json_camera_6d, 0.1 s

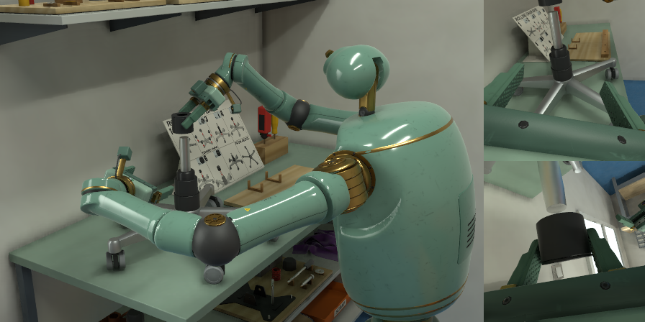R -161 -108 1603, -69 71 -14, 45 26 -86, 57. L -219 46 1409, 33 -13 93, 87 42 -25, 100. Base. Camera 750, -2 -95 -31
{"right": {"position": [-0.161, -0.108, 1.603], "rotation": [0.572, 0.651, 0.499, 0.447, 0.262, -0.855], "gripper": 0.057}, "left": {"position": [-0.219, 0.046, 1.409], "rotation": [0.362, -0.896, -0.258, 0.870, 0.424, -0.252], "gripper": 0.100}, "base": [0.000, 0.000, 0.000]}

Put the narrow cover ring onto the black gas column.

{"right": {"position": [-0.160, -0.103, 1.606], "rotation": [0.573, 0.651, 0.498, 0.447, 0.262, -0.856], "gripper": 0.047}, "left": {"position": [-0.219, 0.046, 1.409], "rotation": [0.361, -0.896, -0.258, 0.870, 0.423, -0.252], "gripper": 0.100}, "base": [0.000, 0.000, 0.000]}
